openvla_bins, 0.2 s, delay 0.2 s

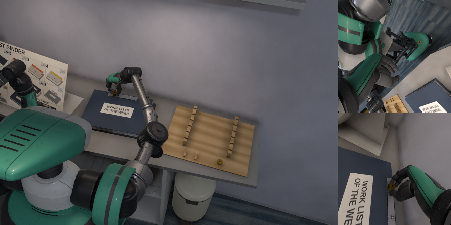R -267 -102 1530, -9 60 79, -79 -53 31, 14, tips 15 29 124, 24 61 125, 6 56 125, -10 40 59, -21 40 54. L -464 18 1183, 47 33 82, 22 -94 25, 12, tips 15 -33 124, 21 -60 125, 4 -60 125, -12 -61 122, -27 -63 109. Base. Camera 2050, 5 -63 -77

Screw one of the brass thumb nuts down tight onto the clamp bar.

128 128 128 128 128 128 52 128 123 129 128 131 128 128 131 129 128 128 128 128 128 128 128 128 128 128 128 128 31 128 128 128 128 128 128 128 128 128 128 128 128 128 128 128 128 128 128
